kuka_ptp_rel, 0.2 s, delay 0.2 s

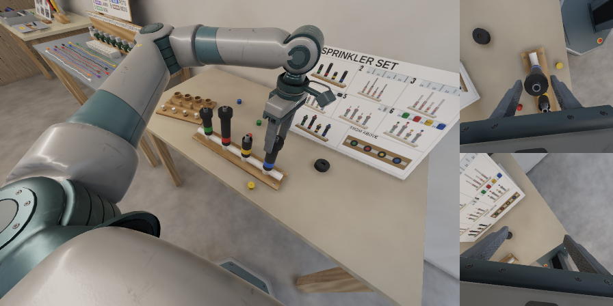R joints 143 39 -128 81 -53 96 -93, 603 -348 419, 0 0 -100, -83 -55 0, 128. L joints 96 29 -84 116 98 -96 -19, 512 86 178, 0 0 -100, -96 27 0, 66. Torso joints 643. Base. Camera 123 36 563, 56 31 -77, 48 -88 0

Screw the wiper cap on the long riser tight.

L: PTP_REL {A1 0.67, A2 0.00, A3 -0.88, A4 0.09, A5 0.27, A6 0.72, A7 22.23}
